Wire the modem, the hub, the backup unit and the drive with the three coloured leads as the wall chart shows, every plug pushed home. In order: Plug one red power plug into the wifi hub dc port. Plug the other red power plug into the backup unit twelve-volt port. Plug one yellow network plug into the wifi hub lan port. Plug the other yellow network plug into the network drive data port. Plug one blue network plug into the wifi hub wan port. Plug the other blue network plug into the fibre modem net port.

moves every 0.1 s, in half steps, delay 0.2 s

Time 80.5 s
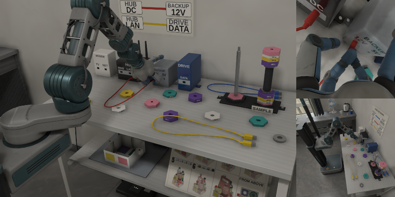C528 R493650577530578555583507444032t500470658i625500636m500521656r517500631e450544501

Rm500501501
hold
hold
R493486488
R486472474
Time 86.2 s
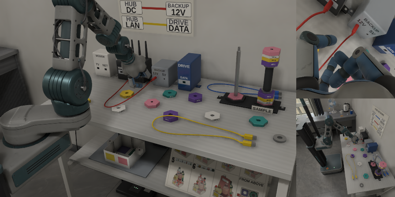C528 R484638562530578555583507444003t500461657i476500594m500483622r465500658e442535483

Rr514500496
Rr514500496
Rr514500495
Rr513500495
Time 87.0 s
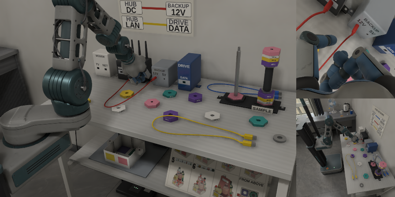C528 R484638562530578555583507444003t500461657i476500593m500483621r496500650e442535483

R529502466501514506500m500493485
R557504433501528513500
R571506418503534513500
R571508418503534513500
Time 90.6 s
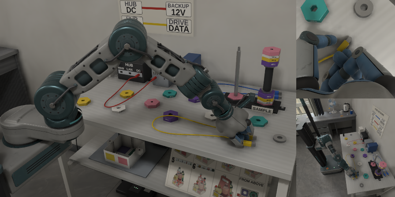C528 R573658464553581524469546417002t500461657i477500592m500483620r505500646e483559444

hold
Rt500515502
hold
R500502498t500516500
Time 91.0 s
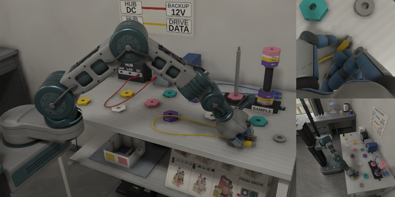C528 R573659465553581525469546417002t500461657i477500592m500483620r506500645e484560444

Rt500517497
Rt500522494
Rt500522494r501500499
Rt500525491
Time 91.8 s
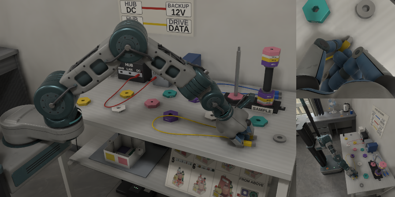C528 R573658465554580526470547417000t500478662i477500592m500483620r506500644e484560444

Rt500532481r496500506
R497508493r495500506
R495490495
R492468500496500501500r492500508
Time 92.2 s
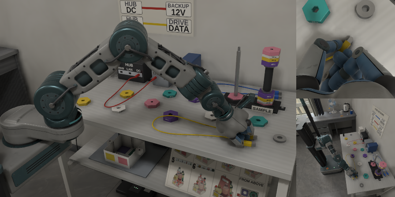C528 R573658465554580526470547417000t500479661i477500591m500483620r507500643e484560444

R484450517495496497500r490500508
R470450532493490496500
R457454543489486493500
R444458553486484490500
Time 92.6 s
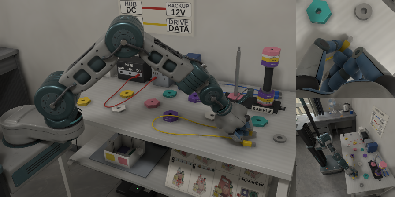C528 R570651466554580524472545415000t500479661i477500591m500483620r507500643e478552446

R433462564482480490500e439452531
R426464571480478487500
R422466570480478487500
R423470572480478487500
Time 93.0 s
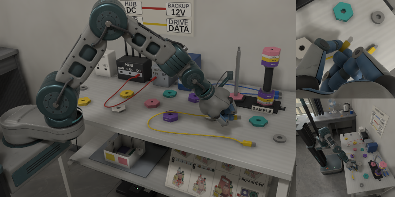C528 R559643477557579523485538409000t500479661i477500591m500483620r507500643e469544451

R423476574478478489500
R421478572476478488500
R421482574476478488500
R420486576478480487500
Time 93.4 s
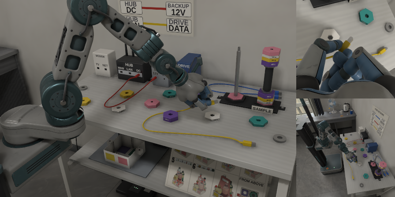C528 R542636492561576522504525403000t500479661i477500591m500483620r507500643e455536458

R420492576478480487500
R420492578476478488500e465496537
R420492578474478488500e471502534
R420494576474480488500e476506540
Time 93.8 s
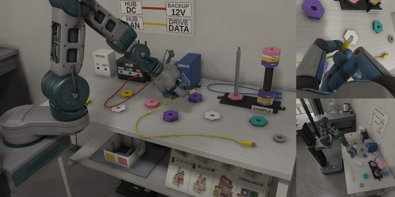C528 R525633507566573520521507403000t500479661i477500591m500483620r507500643e443532467

R420494578474480488500e476508548
R419492580476480488500e473510553
R420492578477480486500e469512554
R420494578474480488500e466516564
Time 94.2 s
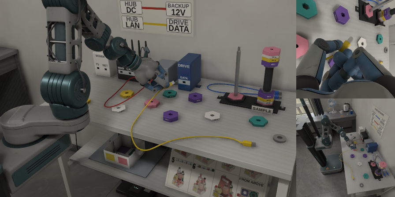C528 R507631523570570517536487408000t500479661i477500591m500483620r507500643e437533475

R420496578474482488500e463514571
R422500578474482488500
R426504577476482488500
R433506576476484490500
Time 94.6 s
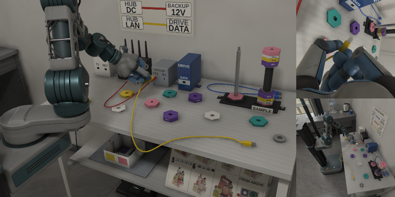C528 R489629540574566516547467418000t500479661i477500591m500483620r507500643e429536488

R436512577476484490500
R440518578478484491500
R445524577480486489500
R449528576480488491500
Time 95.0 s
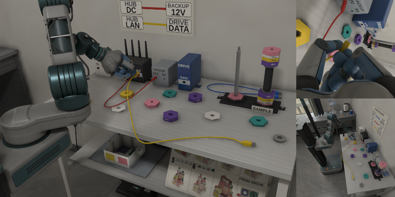C528 R474631556577562514554449433000t500479661i477500591m500483620r507500643e419540505

R456530574481488491500
R465530568485488492500
R475528560487490495500
R483528554491492496500
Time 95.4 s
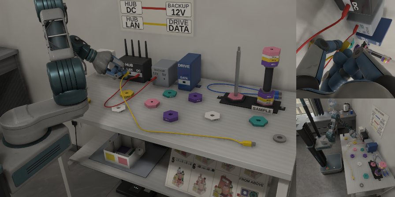C528 R463636573580559512555435447000t500479661i477500591m500483620r507500643e409549523

R493528546495496497500
R502526542496496499500
R510526537
R513524530500498500500
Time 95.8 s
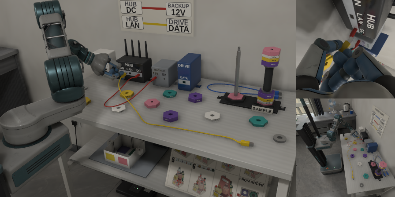C528 R459643584582557511555430455000t500479661i477500591m500483620r507500643e403557535

R510516517
hold
hold
hold
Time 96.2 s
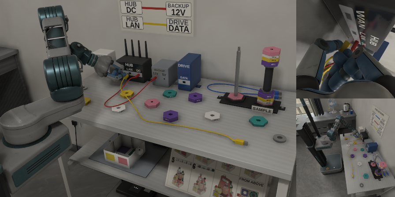C528 R461648591582557511556429457000t500479661i477500591m500483620r507500643e404563541

R501498504491500494500
R501496506482502490500
R500498510478502487500
R500498508478502487500
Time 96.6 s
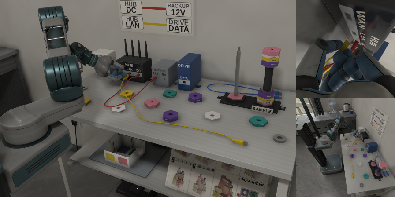C528 R461647591583556510554427459000t500479661i477500591m500483620r507500643e403564542

R503498507477502486500
R501498506478502487500
R501498504488502491500
hold
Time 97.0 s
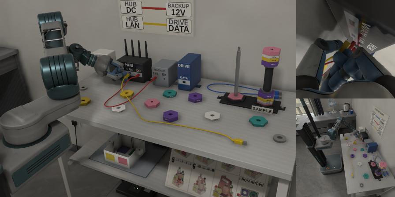C528 R462647593588548500546416471000t500479661i477500591m500483620r507500643e399571550

hold
hold
R498500501
R499502504
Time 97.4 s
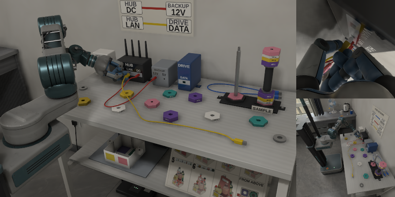C528 R462646593589545497543413475000t500479661i477500591m500483620r507500643e397574552

R501502506
R502500509
R504498509
R504500507
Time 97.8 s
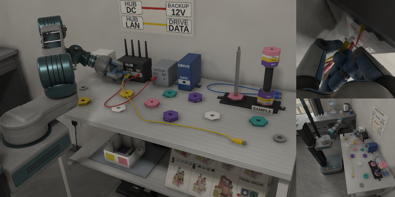C528 R462647594590545497542413475000t500479661i477500591m500483620r507500643e397575553

R505500505
hold
hold
hold
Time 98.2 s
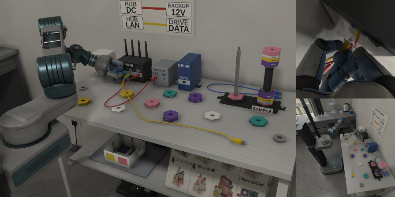C528 R462646595589545497543413475000t500479661i477500591m500483620r507500643e397575554

R501500504
R503500507
R504500507
hold
R503500505
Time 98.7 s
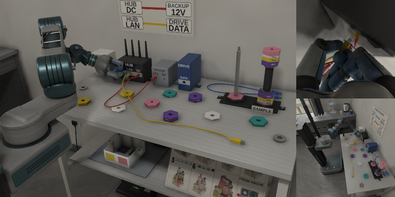C528 R462646595589545497543413475000t500479661i477500591m500483620r507500643e397575554

hold
hold
R504500501509498504500
R502502500518498510500
R504500499523498514500
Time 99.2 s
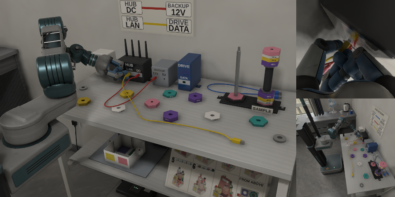C528 R462646596589545497543413475000t500479661i477500591m500483620r507500643e397574553

R502500499523498514500
R502500499523498514500
R502500499523498514500
R500500502514498510500
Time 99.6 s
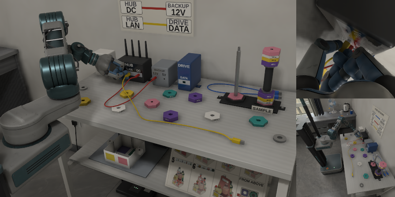C528 R462647595585552505550421464000t500479661i477500591m500482619r508500642e401569548

hold
hold
R501500506
R504500511
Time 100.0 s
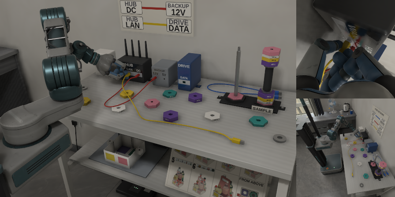C528 R463647595582556511555428457000t500480660i477500590m500482619r509500641e404565543

R506500516
R508500516
R508500516
R509500514
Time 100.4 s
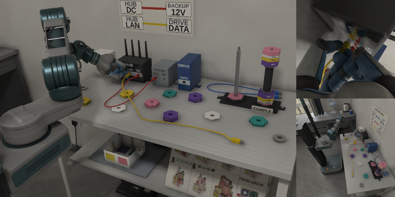C528 R463647595582557510555428458000t500480660i477500590m500482618r509500641e404565544

hold
hold
hold
hold
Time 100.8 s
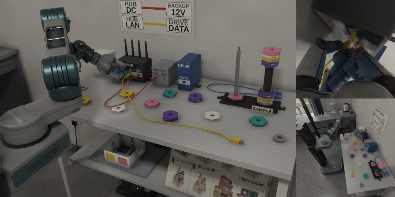C528 R463647596582557511556428458000t500480660i477500590m500482618r509500641e404565544

hold
hold
hold
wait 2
R505498505
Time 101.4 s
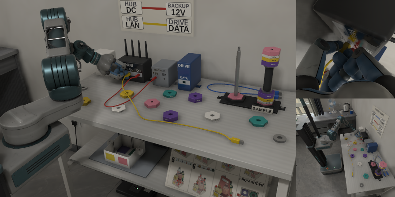C528 R463648596581557511556428459000t500481660i477500590m500482618r509500641e405565544

R501500502
R500500500
hold
R500498502
hold
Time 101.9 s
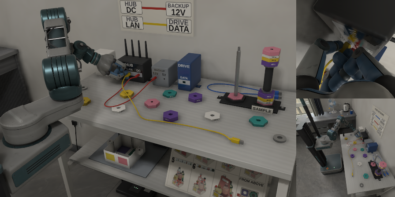C528 R463648596582557511556428458000t500481660i477500590m500482618r510500641e405565544

Rt500488500m500493485r503500495
Rt500488497r503500494
hold
R500502500502500500500t500487497r506500492
Rt500494501r509500489
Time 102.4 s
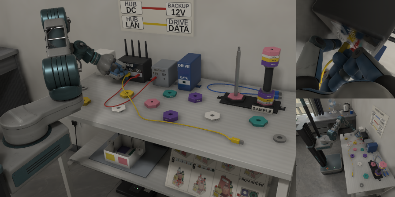C528 R463647596582557511556429457000t500471657i477500590m500482618r508500640e404565544

Rt500499502r512500487
Rt500503503r513500486
Rt500504502
R500500500t500502501r512500487
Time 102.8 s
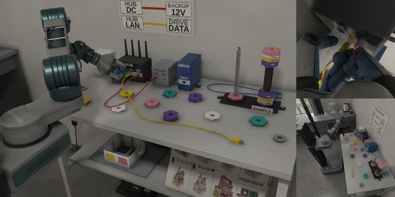C528 R463648596581557512556429457000t500465658i477500589m500482617r509500639e404565544

Ri499500509m500494485r512500488
hold
Rr512500489
Ri499500509
R500500498
R502500492496500501500r512500488
R499500487493500504500r513500487
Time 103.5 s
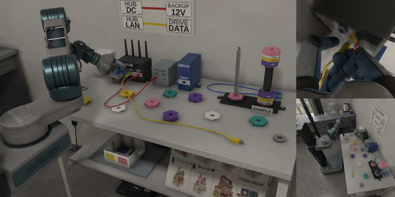C528 R463648596581557512556429457000t500468660i477500589m500482617r509500639e404565544

R499500485493500504500
R499502485493500504500r513500486
R497502485493500504500t500501499r509500491
R497500485493500504500r510500489
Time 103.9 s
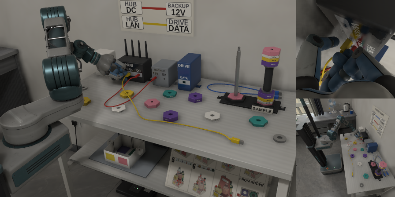C528 R463648594580559509557428460000t500468660i477500589m500482617r510500639e405563543

R500500492495500503500r512500487
Rt500501500r510500490
Rt500501500r507500493
Rr509500492
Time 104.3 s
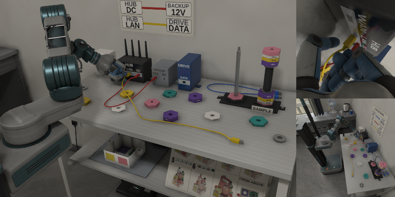C528 R462648591579561507559428463000t500469659i477500589m500482617r510500639e406562542

Rt500513499r504500499
Rt500516499r501500502
Rt500514499r499500504
Rr497500506
Rt500511497r494500507
